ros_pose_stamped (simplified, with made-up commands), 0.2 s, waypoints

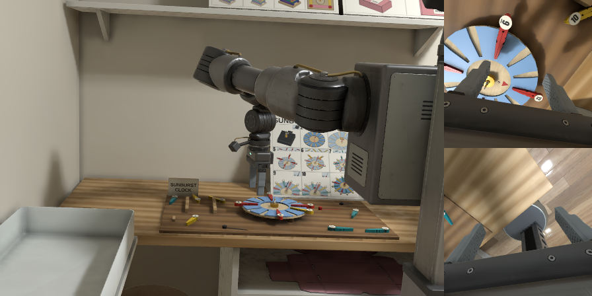R 403 -284 258, 0 0 -100, -50 -87 0, 110. L 555 313 79, 0 0 -100, 99 14 0, 83. Camera -963 526 488, 98 -6 -19, -6 -100 5
right_pose: {position: {x: 0.4028, y: -0.2838, z: 0.2579}, orientation: {x: -0.966, y: 0.258, z: 0.001, w: 0.000}}
right_gripper: {position: 0.1100}
left_pose: {position: {x: 0.5547, y: 0.3133, z: 0.0790}, orientation: {x: -0.656, y: -0.754, z: 0.001, w: 0.001}}
left_gripper: {position: 0.0834}

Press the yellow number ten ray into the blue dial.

left_pose: {position: {x: 0.5904, y: 0.3680, z: 0.0790}, orientation: {x: -0.541, y: -0.841, z: 0.000, w: 0.002}}
